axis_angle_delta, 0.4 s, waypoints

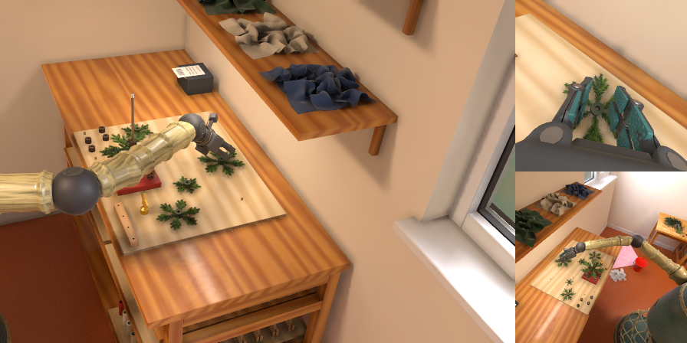R 1027 177 885, 54 45 -71, 64 -77 0, 39. Camera 700 -1456 2084, 21 77 -61, 98 -18 12

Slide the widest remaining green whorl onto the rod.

position: 0.1 -0.1 -1.4; rotation: -0.98 0.17 -0.10 0.4
